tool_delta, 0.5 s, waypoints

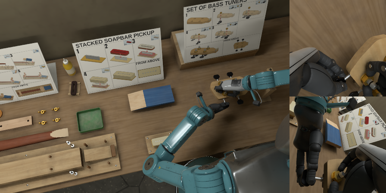R 375 1120 449, -1 100 1, -95 -1 32, 14, tips 17 26 107, 17 68 108, 7 44 74. L 382 1141 402, 92 7 37, 9 -100 -4, 0, tips 16 -39 124, 24 -55 125, 6 -54 125. Base. Camera 1273, 0 93 36, 100 0 0

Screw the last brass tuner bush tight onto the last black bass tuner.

R499504499499501410500t500500500i500501500m500500500 L500500500500500500501t500487496i497510496m500504498 B500500500
